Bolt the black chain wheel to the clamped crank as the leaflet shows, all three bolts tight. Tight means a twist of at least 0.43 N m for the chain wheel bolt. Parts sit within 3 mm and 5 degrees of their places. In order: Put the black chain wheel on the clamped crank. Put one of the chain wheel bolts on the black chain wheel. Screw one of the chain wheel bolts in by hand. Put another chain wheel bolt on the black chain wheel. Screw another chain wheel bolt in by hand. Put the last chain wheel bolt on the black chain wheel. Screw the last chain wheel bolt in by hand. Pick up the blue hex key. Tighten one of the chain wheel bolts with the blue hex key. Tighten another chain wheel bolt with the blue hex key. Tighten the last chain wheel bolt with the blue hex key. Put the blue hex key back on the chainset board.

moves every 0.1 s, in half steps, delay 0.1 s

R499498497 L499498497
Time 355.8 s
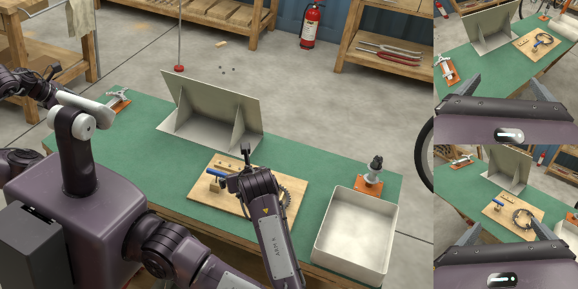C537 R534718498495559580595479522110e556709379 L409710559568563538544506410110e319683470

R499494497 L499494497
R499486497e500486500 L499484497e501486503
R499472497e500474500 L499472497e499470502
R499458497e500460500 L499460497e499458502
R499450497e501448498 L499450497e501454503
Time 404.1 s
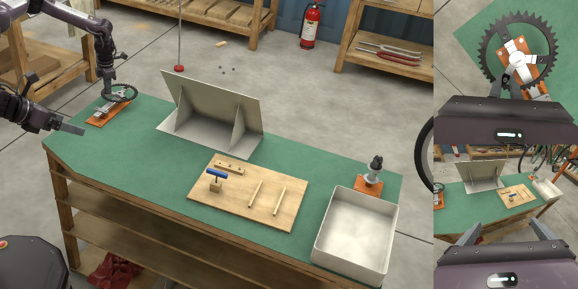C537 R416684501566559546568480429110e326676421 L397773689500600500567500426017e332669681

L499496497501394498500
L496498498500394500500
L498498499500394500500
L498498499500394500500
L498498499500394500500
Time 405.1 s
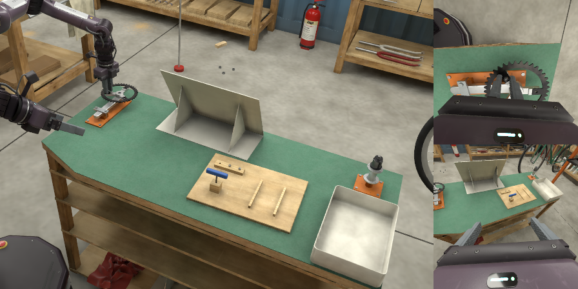C537 R416684501566559546568480429110e326676421 L398773689500600500534500594017e332671681

L498498499501394498500
L501498498501394498500
L496500498500394500500
L496498498498394499500
L498498499498394499500
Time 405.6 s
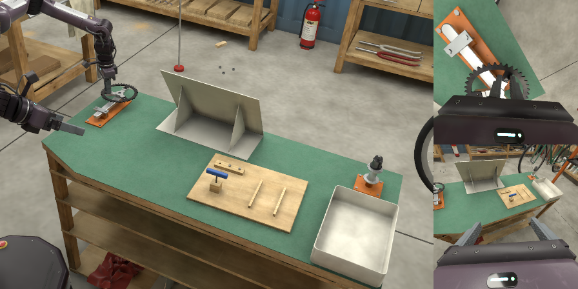C537 R416684501566559546568480429110e326676421 L398773689500600500437500578017e331671681

L498498499500402500500
L499498497500440500500
L499498497500480500500
hold
L496498498500500500490
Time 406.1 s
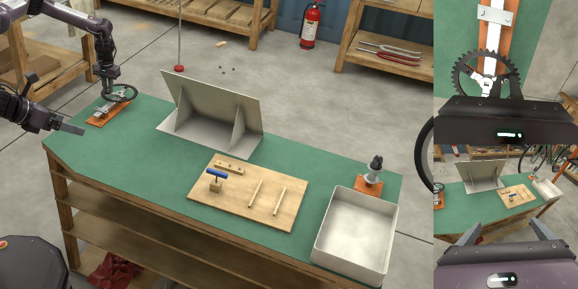C537 R416684501566559546568480429110e326676421 L398773689500600500405500530017e331671681

hold
hold
hold
hold
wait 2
L498498499501502498497
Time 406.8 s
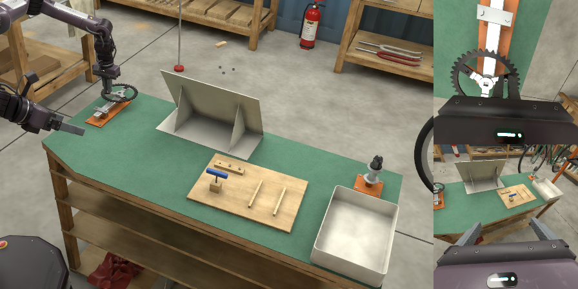C537 R416684501566559546568480429110e326676421 L397773689500600500405500530009e331671681

hold
L498498499500500500500
hold
hold
L499498497500546500500
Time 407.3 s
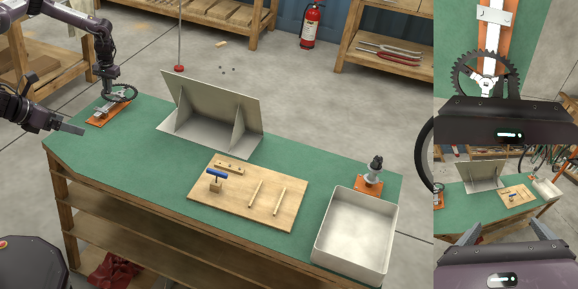C537 R416684501566559546568480429110e326676421 L397773689500600500405500531009e331671681

L499498497500590500500
L499498497500604500500
L499498497500606500500
L501498498500606500500
L501498498501606498500
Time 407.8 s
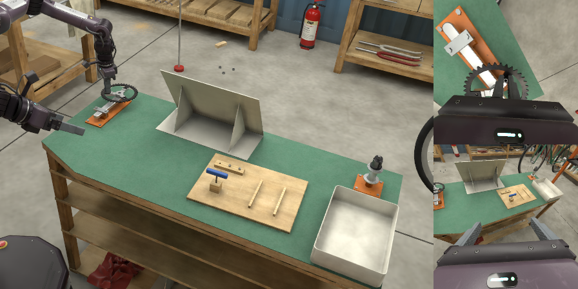C537 R416684501566559546568479429110e326676421 L397773689500600500480500598009e331671681

L501498498501606498500
L499498497500606500500
L499498497500606500500
L499498497500606500500
L500498496500606500500e504494500
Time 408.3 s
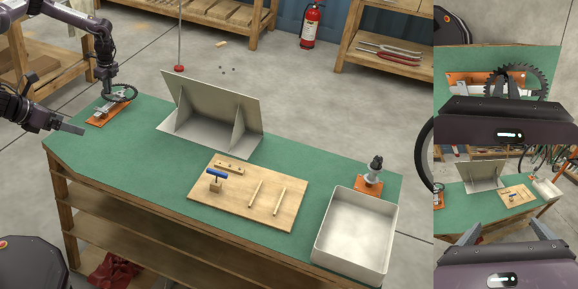C537 R416684501566559546568480429110e326676421 L397773689500600500574500568009e331671681

L500498496500604500500
L500498496500606500500
L500498496500606500500
L500498496500606500500
L500498496498606499500
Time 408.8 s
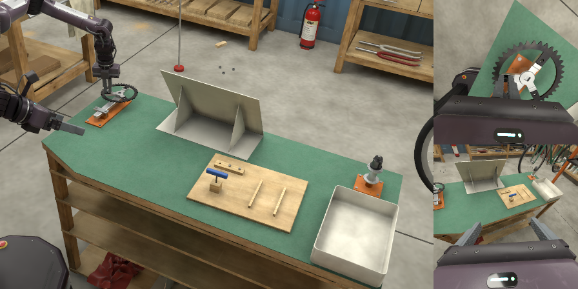C537 R416684501566559546568479429110e326676421 L397773689500600501598500483009e332670681

L498498495498606499500
L498498495500606500500
L497498497500606500500
L497498497498606499500e506496501
L497498497500606500500
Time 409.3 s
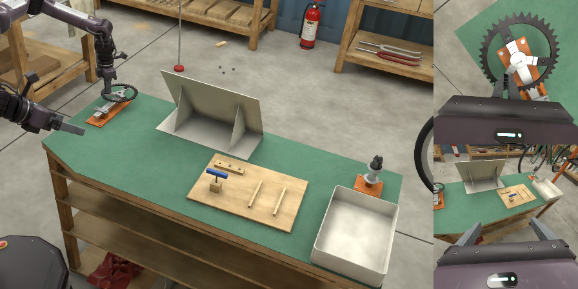C537 R416684501566559546568480429110e326676421 L398773689500600500527500404009e332670681

L497498497500604500500
L497498497500606500500
L497498497500606500500
L497498497500604500500
L497498497499606502500
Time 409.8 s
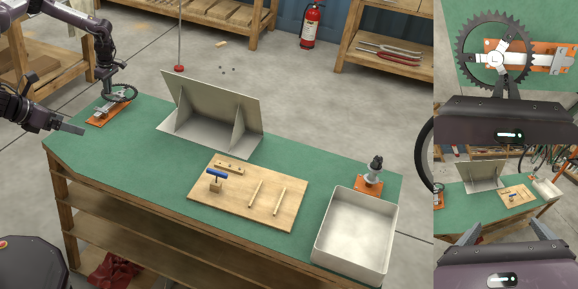C537 R416684501566559546568480429110e326676421 L398773689500600501440501420009e332670681

L499498497499606502500e511494500
L498498499500598500509
L498498499500560500500
L498498499500520500500
hold
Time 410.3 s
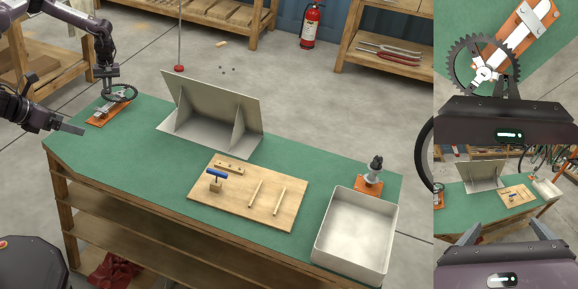C537 R416684501566559546568480429110e326676421 L397773689500600500403500476011e332669681

hold
hold
L498498499500492500500
L498498499500454500500
L499498497500414500500
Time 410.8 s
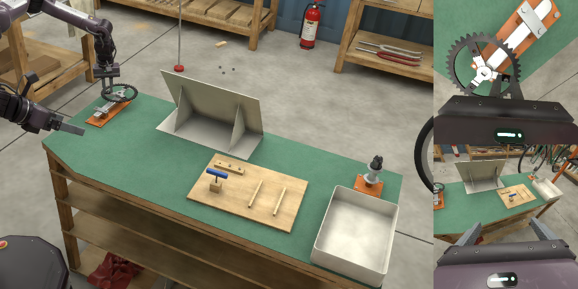C537 R416684501566559546568480429110e326676421 L398773689500600500408500461018e332669681

L497498497500398500500
L498498499501394498500
L496498498501394498500
L496498498500394500500
L498498499500394500500
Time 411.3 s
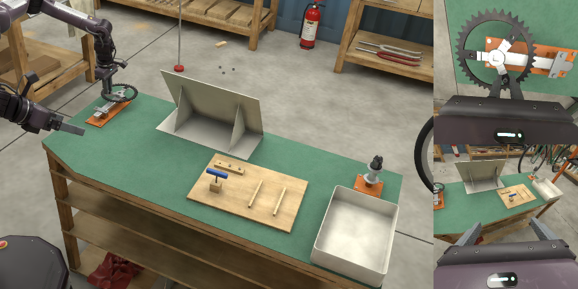C537 R416684501566559546568480429110e326676421 L397773689500600500494500400018e332670681

L498498499500394500500
L498498499500394500500e506498501
L498498499500394500500
L499496497501394498500
L496498498500394500500
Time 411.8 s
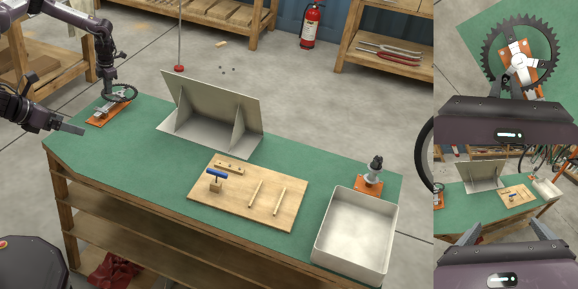C537 R416684501566559546568480429110e326676421 L397773689500600500576500435018e332670681

L498498499500394500500
L499498497500394500500
L499498497500394500500
L498498499500394500500
L498498499500394500500
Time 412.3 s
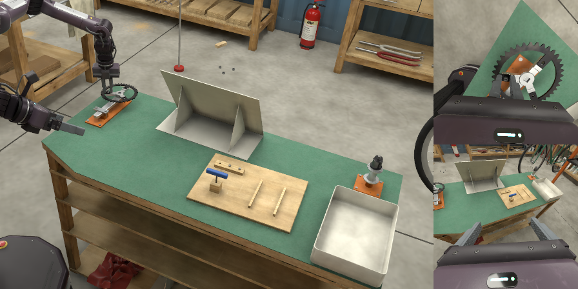C537 R416684501566559546568480429110e326676421 L398773689500600500591500541018e331671681

L496498498500392500500e504494502
L496498498500394500500
L501496498501394498500
L496498498500394500500
L498498499500394500500
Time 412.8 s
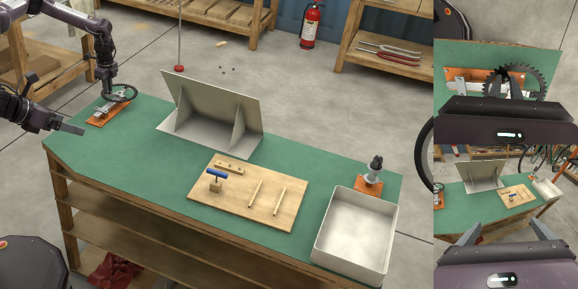C537 R416684501566559546568480429110e326676421 L397773689500600500522500597018e331670681

L498498499500394500500
L499498497500394500500
L498498499500394500500
L498498499500394500500
L498498499500394500500
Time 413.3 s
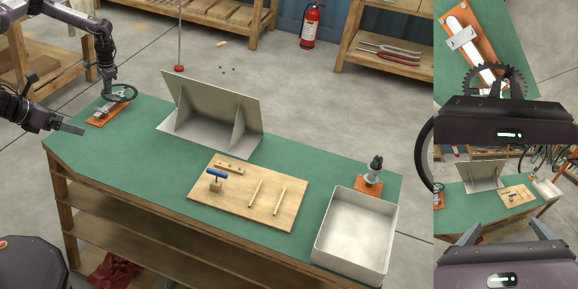C537 R416684501566559546568480429110e326676421 L398773689500600500428500569018e331671681

L496498498500402500500
L498498499501440498500
L498498499501480498500
hold
L497498497500500500489
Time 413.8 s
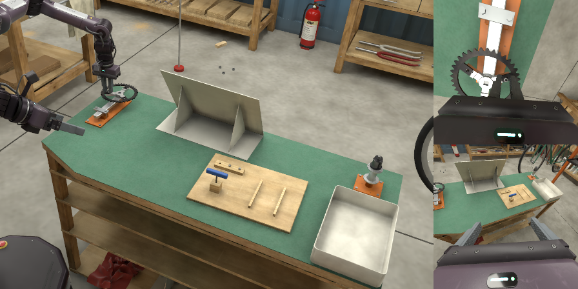C537 R416684501566559546568480429110e326676421 L397773689500600500404500528018e331672681

hold
L498498499
hold
hold
hold
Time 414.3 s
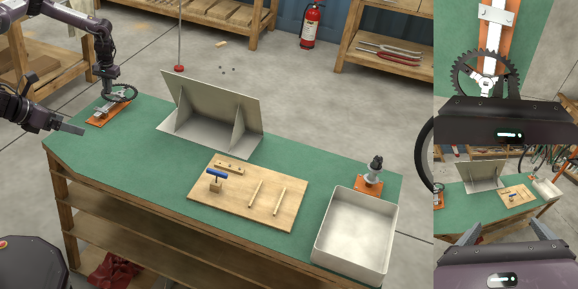C537 R416684501566559546568480429110e326676421 L397773689500600500404500528009e331672681

L498498499500500500497
L498498499500500500497
L498498499500500500497
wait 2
L498498499500546500500
L498498499500592500500
L499498497500606500500e506494501
L501498498500606500500
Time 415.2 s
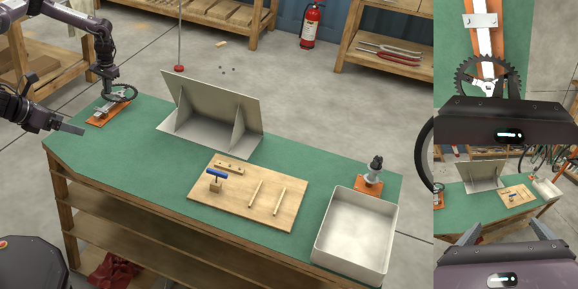C537 R416684501566559546568480429110e326676421 L397773689500600500433500575009e331671681

L501498498500606500500
L501498498500606500500
L501498498500606500500
L501498498500606500500
L499498497498606499500
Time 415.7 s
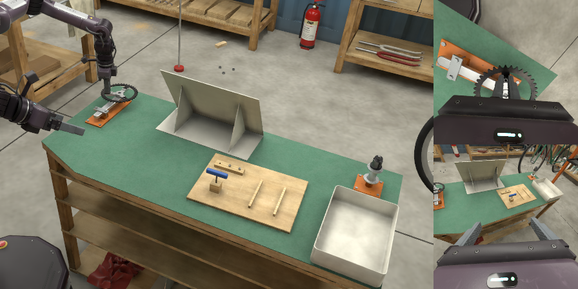C537 R416684501566559546568480429110e326676421 L397773689500600500519500598009e332671681

L499498497498606499500
L500498496501606498500
L500498496501606498500
L500498496500606500500
L500498496500606500500e508494501
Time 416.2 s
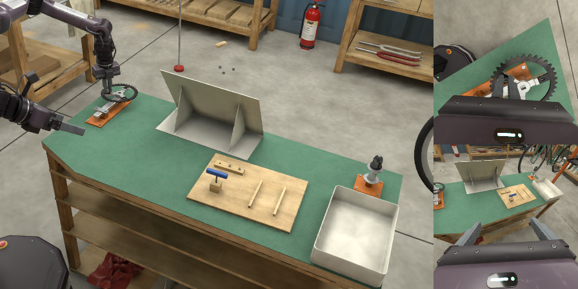C537 R416684501566559546568479429110e326676421 L397773689500600500594500535009e331671681

L500498496500606500500
L500498496500608500500
L498498495500608500500
L498498495500606500500
L497498497498606499500
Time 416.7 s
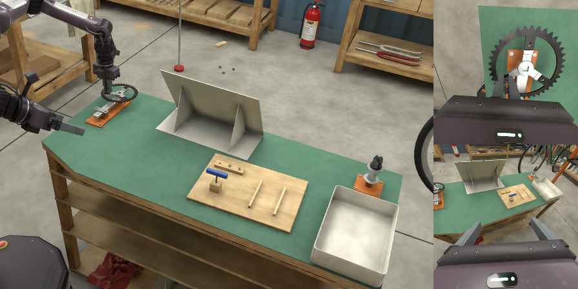C537 R416684501566559546568479429110e326676421 L398773689500600501571500430009e332670681

L497498497498606499500
L497498497500606500500
L497498497500606500500
L497498497500606500500
L497498497500606500500e509496500
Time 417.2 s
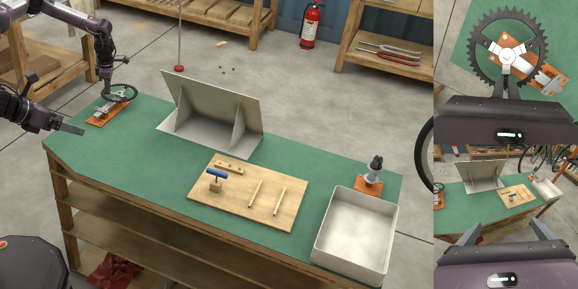C537 R416684501566559546568480429110e326676421 L398773689500600500487500401009e331670681

L497498497500606500500
L499498497500606500500
L499498497502606501500
L498498499500600500508
L498498499500560500500
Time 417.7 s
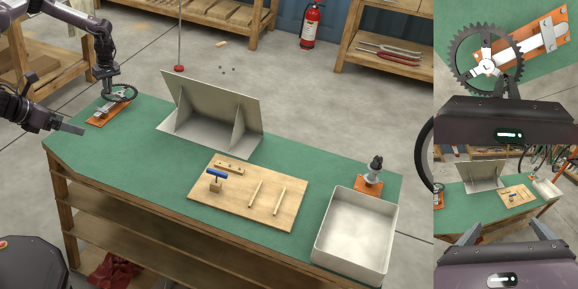C537 R416684501566559546568480429110e326676421 L397773689500600500409500459009e332669681

L498498499500520500500
hold
hold
hold
L496498498500492500500
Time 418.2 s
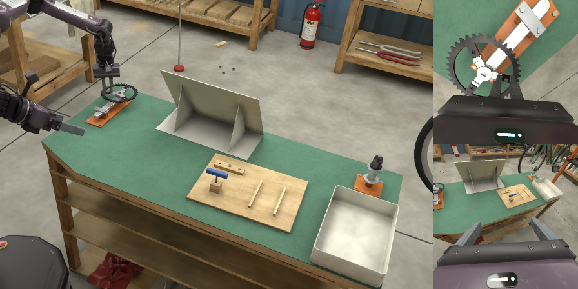C537 R416684501566559546568480429110e326676421 L398773689500600500403500476017e332669681

L496498498500454500500
L498498499500414500500
L498498499500396500500
L499498497500394500500e506498501
L499498497500394500500
